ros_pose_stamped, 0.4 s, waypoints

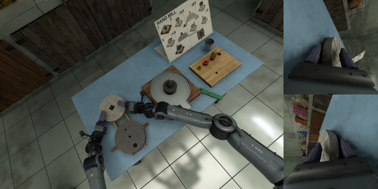R 834 43 53, 82 44 -36, -7 -56 -83, 62. L 851 202 53, 78 -55 -30, -7 -56 83, 62. Base. Camera 419 20 867, 42 -11 -90, -58 -79 -18
right_pose: {position: {x: 0.8337, y: 0.0432, z: 0.0526}, orientation: {x: -0.787, y: 0.247, z: -0.398, w: 0.402}}
right_gripper: {position: 0.0620}
left_pose: {position: {x: 0.8513, y: 0.2020, z: 0.0534}, orientation: {x: 0.787, y: 0.174, z: 0.400, w: 0.436}}
left_gripper: {position: 0.0620}
base: {forward: 0.0000, left: 0.0000, turn_left: 0.000}

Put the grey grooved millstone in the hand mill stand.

right_pose: {position: {x: 0.8453, y: 0.0489, z: 0.0476}, orientation: {x: -0.787, y: 0.247, z: -0.399, w: 0.402}}
left_pose: {position: {x: 0.8622, y: 0.1942, z: 0.0477}, orientation: {x: 0.787, y: 0.176, z: 0.400, w: 0.435}}
